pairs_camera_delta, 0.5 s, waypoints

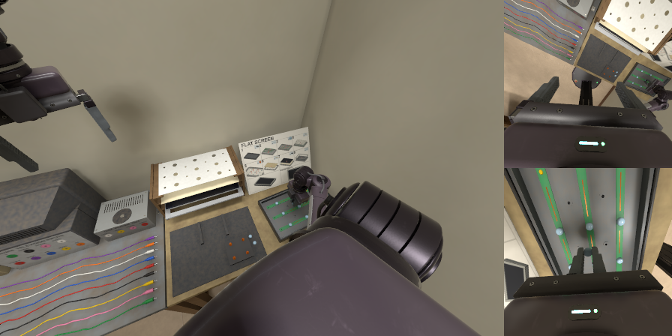R 214 175 854, -1 68 73, 36 68 -64, 14. L -330 -37 309, 0 68 73, 73 -50 46, 110. Base. Head -43 47. Camera 806, 0 -68 -73

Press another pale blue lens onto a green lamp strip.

R: position x=+79 y=-65 z=+62 rotation rx=+0.5 ry=+0.1 rz=+0.0 grip=-14 | L: position x=+0 y=+1 z=-1 | base forward=+0 left=+1 turn_left=+0.0 | head pan=+0.1 tilt=+0.0
